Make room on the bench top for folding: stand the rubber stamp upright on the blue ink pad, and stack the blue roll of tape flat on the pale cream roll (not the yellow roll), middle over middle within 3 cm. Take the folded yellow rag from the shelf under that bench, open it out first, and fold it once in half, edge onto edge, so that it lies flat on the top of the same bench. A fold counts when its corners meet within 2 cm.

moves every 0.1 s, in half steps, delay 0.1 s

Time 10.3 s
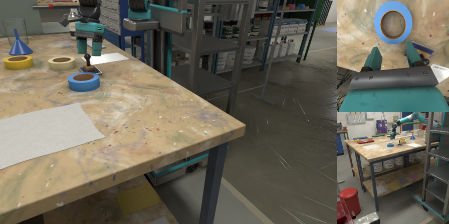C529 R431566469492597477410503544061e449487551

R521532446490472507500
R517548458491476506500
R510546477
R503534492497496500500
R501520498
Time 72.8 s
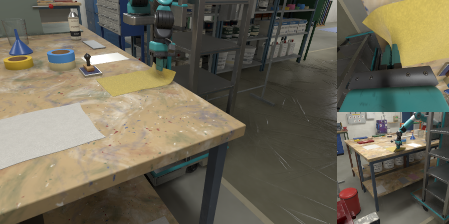C529 R497584487498600491414493449002e486485550

R453470472502500497500
R450472470496500505500
R449474468494500508500
R449478468496500509500
R446482469497500508500
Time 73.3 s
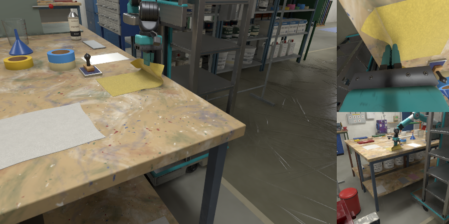C529 R484577479498600491414493449002e476484549

R447484467495500506500
R446490469496500505500
R447492467
R444496468499500502500
R449498468
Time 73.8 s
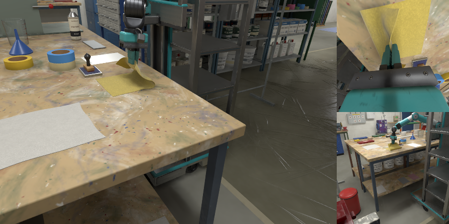C529 R470573471493599488415488449002e471488546

R457500474
R469498481
R483498489
R492500494
hold
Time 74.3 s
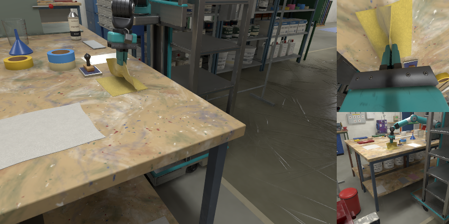C529 R461573466493599488415488449002e465494544

hold
hold
hold
hold
hold
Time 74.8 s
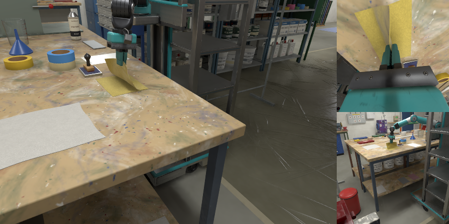C529 R461573465493599488415488449002e465494544

hold
R492510497
R486522492
R478532489
R478534486
